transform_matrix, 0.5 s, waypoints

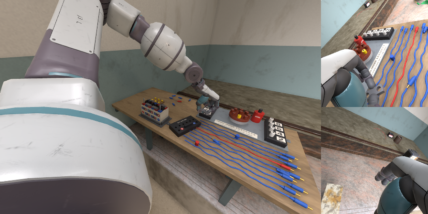R 805 -215 359, 0 0 -100, 100 -1 0, 119, tips 21 -14 152, 30 130 154, 6 130 155. L 612 484 146, -4 0 -100, -98 18 3, 4, tips 24 -39 133, 27 -73 135, 9 -56 78. Base. Head 70 31. Camera 192 84 496, 29 80 -52, 94 -34 0
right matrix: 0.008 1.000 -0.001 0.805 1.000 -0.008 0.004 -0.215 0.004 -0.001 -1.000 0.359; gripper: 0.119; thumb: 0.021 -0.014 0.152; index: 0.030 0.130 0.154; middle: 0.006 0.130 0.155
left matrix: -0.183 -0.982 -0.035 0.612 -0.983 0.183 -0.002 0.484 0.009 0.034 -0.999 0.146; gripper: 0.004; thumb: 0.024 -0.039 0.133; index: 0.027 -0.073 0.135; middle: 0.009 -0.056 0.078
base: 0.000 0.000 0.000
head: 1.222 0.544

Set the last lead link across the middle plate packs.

right matrix: 0.009 1.000 0.000 0.805 1.000 -0.009 0.002 -0.215 0.002 0.000 -1.000 0.359
left matrix: 0.220 -0.971 -0.092 0.495 -0.976 -0.218 -0.030 0.632 0.009 0.096 -0.995 0.157; gripper: 0.000; thumb: 0.025 -0.045 0.130; index: 0.028 -0.067 0.133
